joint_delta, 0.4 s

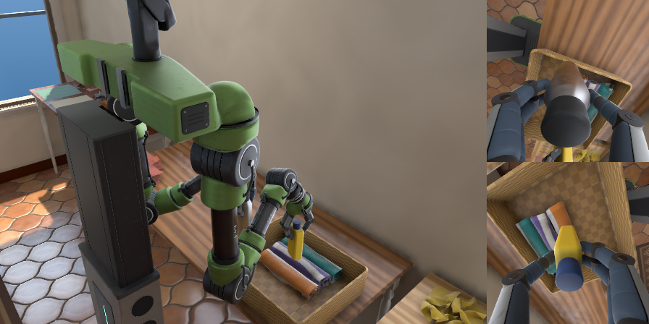R joints -18 -6 129 -23 -89 -149, 443 -150 1052, 0 0 -100, -94 33 0, 29, tips 0 -22 145, 12 24 147, -12 24 146. L joints -38 -6 132 -31 -98 -140, 386 53 1070, 0 0 -100, 97 25 0, 50, tips 0 34 145, 12 -34 146, -12 -32 146. Torso joints 757. Base. Camera -409 -847 1920, 58 66 -48, 76 -65 1

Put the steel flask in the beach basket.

R497501500498498501485t500508498i500492498m500492498 L502499503502499498485t500481496i500516497m500516497 B500480500
